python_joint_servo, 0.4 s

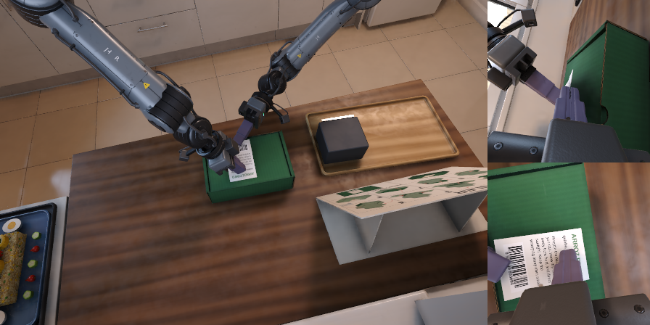R joints 68 32 -115 79 -29 3 44, 485 -123 885, 7 42 -90, 100 0 8, 0. L joints 24 10 -106 63 51 -5 -34, 397 -111 888, 74 -64 -19, -24 0 -97, 0. Torso joints 612. Base. Camera 865 -125 1594, -49 2 -87, 17 98 -7
right.servo_j([1.189, 0.561, -2.016, 1.371, -0.509, 0.056, 0.765])
right.gripper.move(0.000)
left.servo_j([0.421, 0.174, -1.858, 1.103, 0.898, -0.082, -0.587])
left.gripper.move(0.000)
torso.move(0.612)
base.move(0.000, 0.000, 0.000)

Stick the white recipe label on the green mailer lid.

right.servo_j([1.171, 0.546, -2.022, 1.339, -0.491, 0.063, 0.756])
left.servo_j([0.423, 0.179, -1.860, 1.115, 0.899, -0.088, -0.592])
torso.move(0.610)
